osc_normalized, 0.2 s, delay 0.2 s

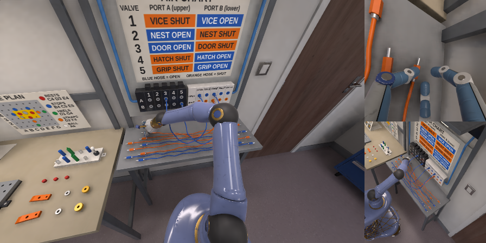R 646 274 31, 50 49 -72, 86 -36 36, 24, tips 0 -20 147, 17 10 147, -18 10 147. Base. Head -10 41. Camera 23 136 617, 74 -13 -66, -18 -98 0

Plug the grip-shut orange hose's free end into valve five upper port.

[-0.016, -0.034, 0.006, 0.000, 0.001, -0.028, 0.67, 0.000, 0.000, 0.000, 0.000, 0.000, 0.000, 0.000, 0.000, 0.000, 0.000, 0.000, 0.000, 0.000, 0.000]
